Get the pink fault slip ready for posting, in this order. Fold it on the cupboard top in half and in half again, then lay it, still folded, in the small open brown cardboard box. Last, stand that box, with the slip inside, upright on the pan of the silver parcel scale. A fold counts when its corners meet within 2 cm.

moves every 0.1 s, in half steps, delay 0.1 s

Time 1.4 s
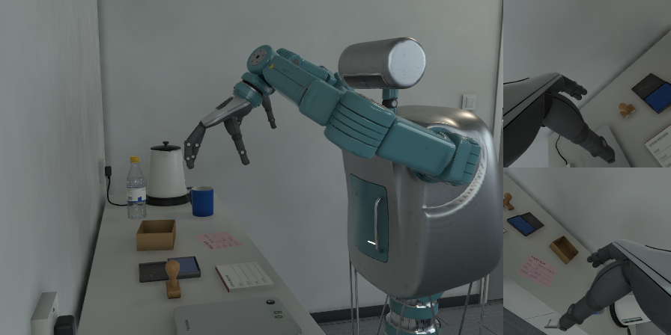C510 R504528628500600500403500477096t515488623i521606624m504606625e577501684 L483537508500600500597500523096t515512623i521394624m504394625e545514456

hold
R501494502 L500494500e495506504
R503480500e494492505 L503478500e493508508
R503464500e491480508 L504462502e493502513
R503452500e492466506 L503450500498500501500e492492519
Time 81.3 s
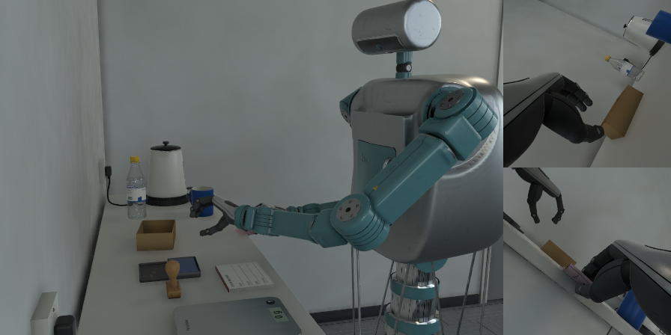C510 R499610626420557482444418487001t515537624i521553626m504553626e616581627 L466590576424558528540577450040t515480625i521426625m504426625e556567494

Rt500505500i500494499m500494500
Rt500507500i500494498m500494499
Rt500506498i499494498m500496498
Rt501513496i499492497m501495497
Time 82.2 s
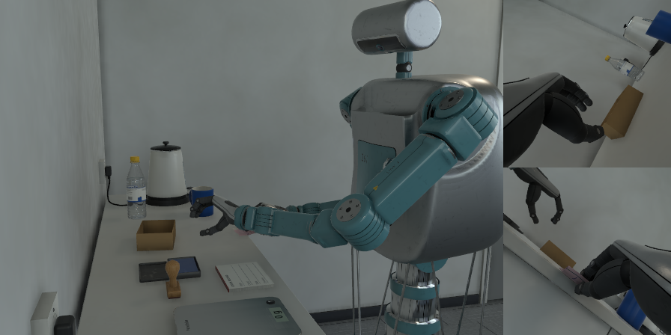C510 R499609626421559481443419487000t515537626i522550626m504551626e616581628 L466590576424558528540577450040t515480625i521426625m504426625e556567494

R494500499507500471500
R494500499507500471500
R496500498506500472500
R496500498505500471500
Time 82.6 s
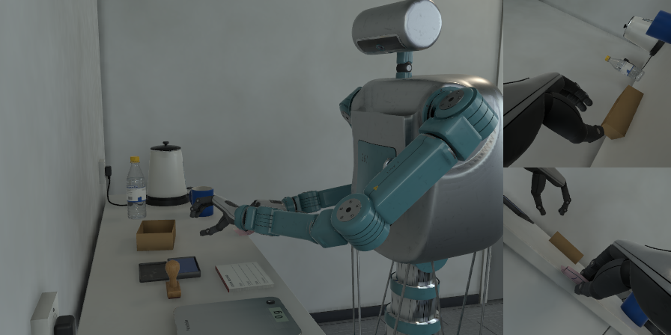C510 R498609626436575485427434483000t515537626i522550626m504550626e613570659 L466590576424558528540577450040t515480625i521426625m504426625e556567494

R496500498506500469500
R496500498508500468500
R496502498508500468500
R496502498507500471500
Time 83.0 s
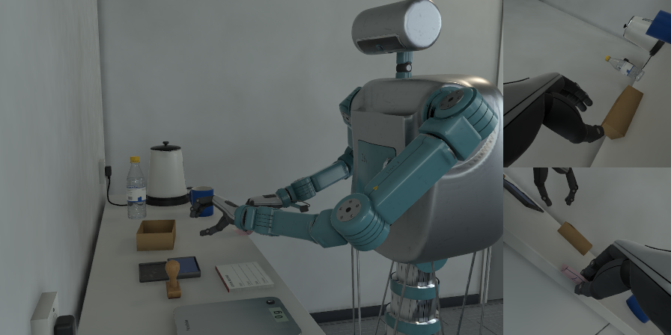C510 R498608626451587489416450481000t515536626i522550626m504550626e598558678 L466590576424558528540577450040t515480625i521426625m504426625e556567494

R493502498506500469500
R493504498506500469500
R493504498508500468500
R493504498508500468500
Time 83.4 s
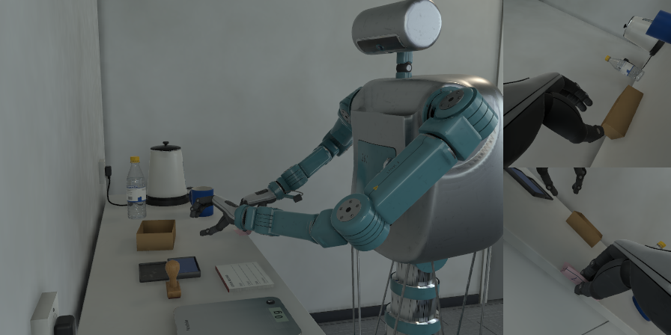C510 R497608625473596494406472478000t515536626i522550626m504549626e576543688 L466590576424558528540577450040t515480625i521426625m504426625e556567494

R492504499506500469500
R493504501506500469500
R493504501508500468500
R493504501508500468500
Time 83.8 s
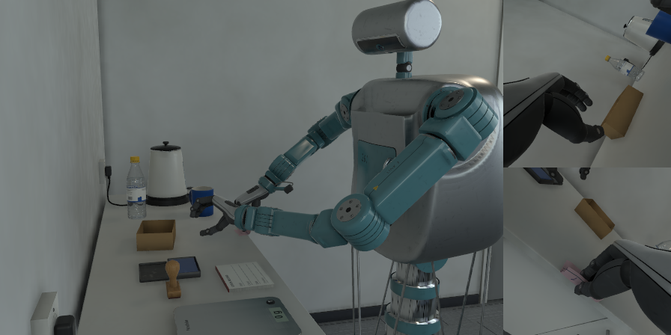C510 R496608625491600498403491478000t515536626i522550625m504549625e566539688 L466590576424558528540577450040t515480625i521426625m504426625e556567494

R492504499506500467500
R492504499506500467500
R493504498506500467500
R493502498508500468500
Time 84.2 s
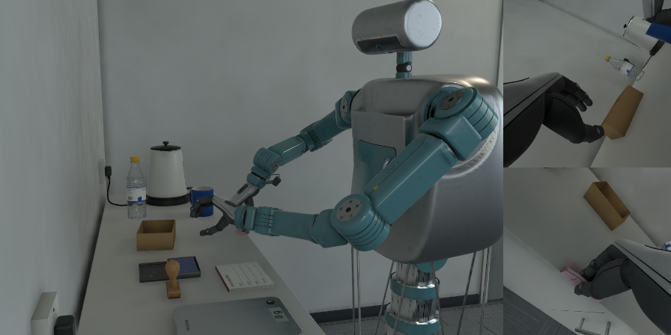C510 R495608625518598504404518478000t515536626i522549625m504548625e557544683 L466590576424558528540577450040t515480625i521426625m504426625e556567494

R493502498508500468500
R493502498506498469500
R493502498505498471500
R493502498506500472500
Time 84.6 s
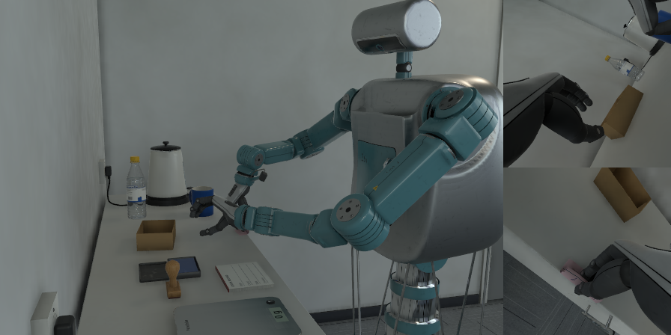C510 R494608625537593509410538479000t515536626i522549625m504548625e551548678 L466590576424558528540577450040t515480625i521426625m504426625e556567494

R493502498507500474500
R492502496506500475500
R493502498506500475500
R493502498507500477500
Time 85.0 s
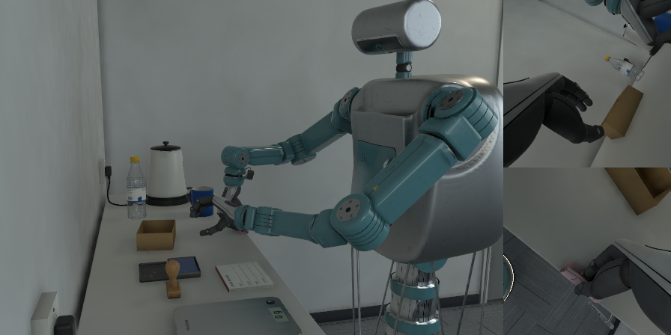C510 R494608625556582513421558481000t515536626i522549625m504548625e542553669 L466590576424558528540577450040t515480625i521426625m504426625e556567494

R496500498504500486500
hold
hold
hold
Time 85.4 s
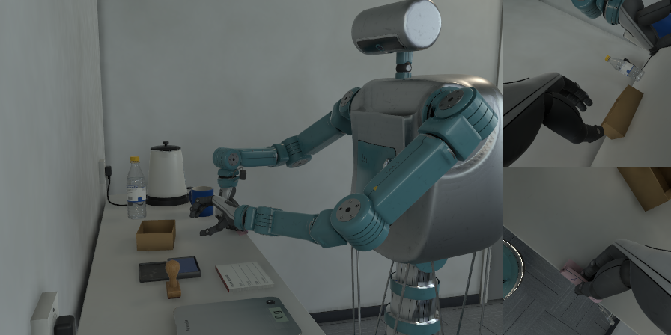C510 R493607625561578514424563482000t515536626i522549625m504548626e539554667 L466590576424558528540577450040t515480625i521426625m504426625e556567494

R494486499497494515500
R488472497493490529500
R482474497488486533500
R471486495487482531500
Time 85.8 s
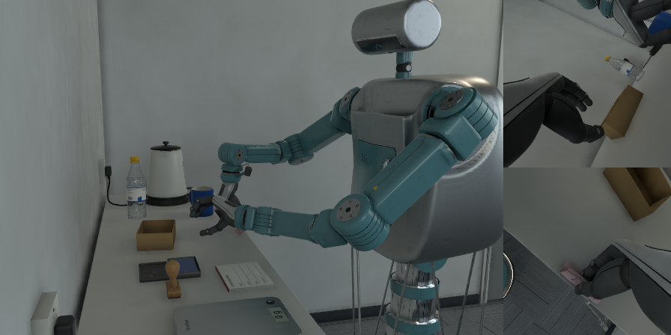C510 R490604624547587514416549474000t515536626i522549625m504548625e543551671 L466590576424558528540577450040t515480625i521426625m504426625e556567494

R463494496488480530500
R462498497487480528500
R462500497485480530500
R462502497485480530500
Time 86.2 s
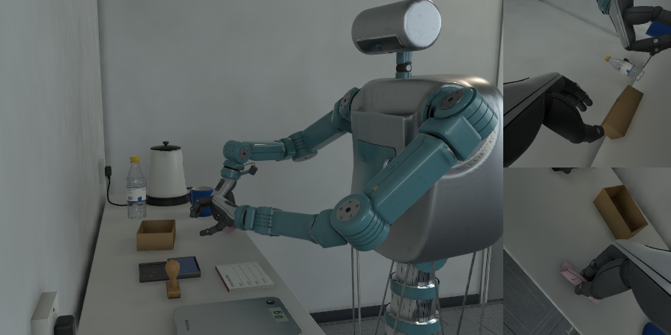C510 R483603623527596511413529460000t515536626i522549625m504548625e545550674 L466590576424558528540577450040t515480625i521426625m504426625e556567494

R463504496485480530500
R466506496485482530500
R473512496486486527500
R481518495486490524500
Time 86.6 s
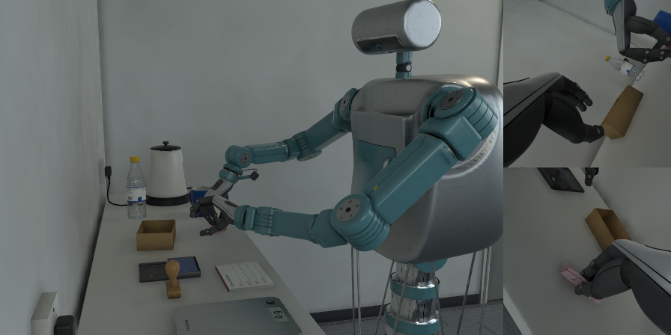C510 R473605622502600502417503445000t515536626i522549625m504548625e550550677 L466590576424558528540577450040t515480625i521426625m504426625e556567494

R489516496490494516500
hold
hold
hold
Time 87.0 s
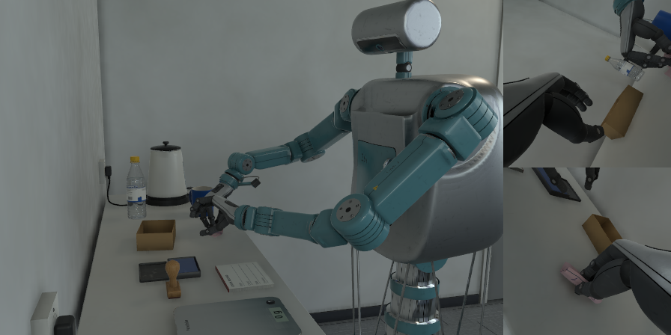C510 R472607621495600497418495443000t514536626i522549625m504548625e552551677 L466590576424558528540577450040t515480625i521426625m504426625e556567494

R501500502502500499500t501513496i498494498m500498499
R503502503502500496500t501510497i499497499m500500499
R505502503502500496500t501502498i499508501m500508500
R505502503502500496500t501505499i500505501m500504500
R505502503503500495500t501499499i500508499m500509500
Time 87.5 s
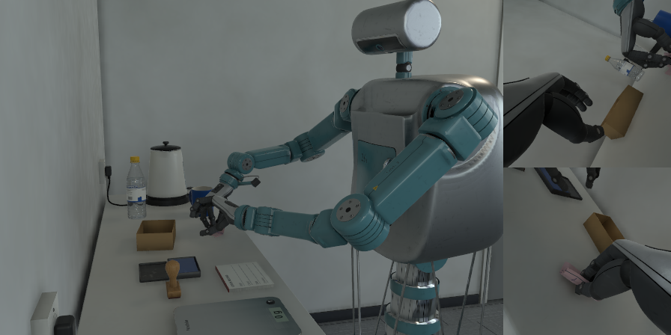C510 R473607622498600498418497442000t514537625i521551626m504552625e552551677 L466590576424558528540577450040t515480625i521426625m504426625e556567494

R505500503t501501499i500509500m500503500
R504498502503500497500t501494499i500512497m500507500
R501496502t500498500i500503499m500501500
R500494500502500499500t500493500i500504500m500506500
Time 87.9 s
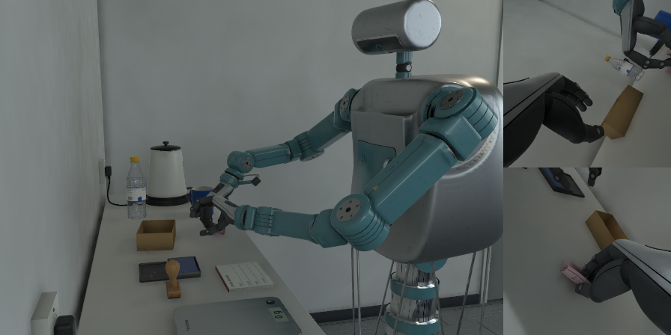C510 R473607623500600500418500442011t515535624i521562624m504559625e552550677 L466590576424558528540577450040t515480625i521426625m504426625e556567494

R500492500500500497500m500504500
R500492500502500496500t500491500i500508501m500509500
R500494500t500497500i500502500m500503500
R499490498502500499500t500494500i500506500m500506500
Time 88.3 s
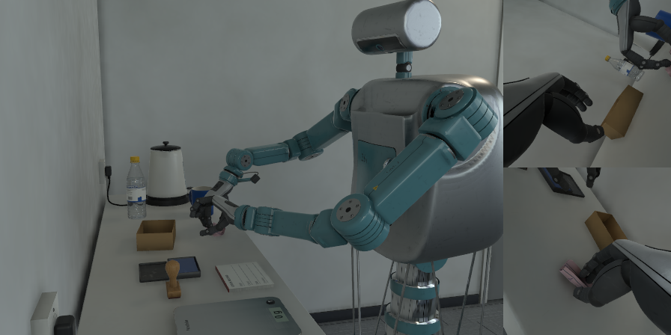C510 R474605623502600502418503442024t515528624i521566625m504566625e551549677 L466590576424558528540577450040t515480625i521426625m504426625e556567494

R499480498502500499500t500494500i500505500m500505500
R496468498502500496500m500505500
R495464497
R496476498
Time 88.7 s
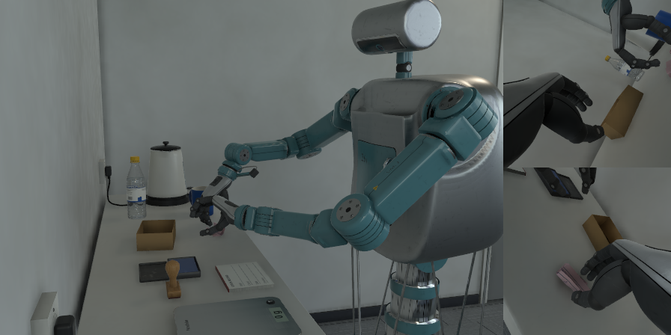C510 R473600622504600503418505443033t515523624i521571625m504571625e549548677 L466590576424558528540577450040t515480625i521426625m504426625e556567494

R500490500
R500498500
hold
R500500500500502500500
